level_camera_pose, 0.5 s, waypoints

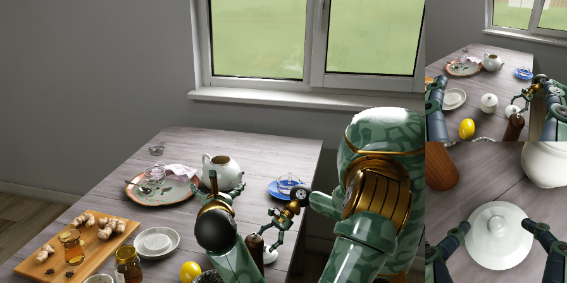R 115 741 909, -65 65 -39, -52 0 86, 46, tips 0 -29 97, 0 28 97. L -9 411 685, 3 13 99, 100 -2 -2, 83, tips 0 50 96, 0 -49 97. Camera 786, -2 41 91, 100 5 0
R529685477435565461448500586046t500500500i500500500 L498603421503513599600498498083t500500500i500500500

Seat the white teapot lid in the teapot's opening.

R528687477435565461448500586046
